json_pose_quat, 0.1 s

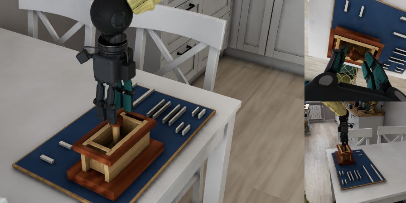R 655 -62 925, 0 -1 -100, -7 -100 1, 52. Camera 201 622 1448, 39 -76 -52, -88 -47 2
{"arm": {"position": [0.655, -0.062, 0.925], "rotation": [0.003, 0.999, -0.033, 0.000], "gripper": 0.052}}

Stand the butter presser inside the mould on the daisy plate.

{"arm": {"position": [0.654, -0.063, 0.968], "rotation": [0.003, 0.999, -0.033, -0.001]}}
